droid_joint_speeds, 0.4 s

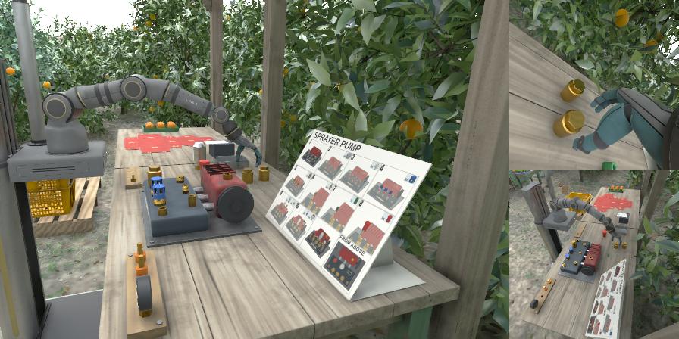R joints 16 67 4 47 -13 30 13, 697 -162 81, 0 0 -100, 94 -34 0, 59, tips 13 4 105, 20 76 105, 6 75 105. Torso joints 588. Base. Camera 265 -1363 412, 35 90 -27, 94 -35 3

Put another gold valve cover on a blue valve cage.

[-0.08, 0.24, -0.05, -0.18, -0.01, -0.05, 0.08, 0.27, 0.000, 0.000, 0.000, 0.000, 0.000, 0.000, 0.000, 0.000, 0.000, 0.000, 0.000, 0.000, 0.000]
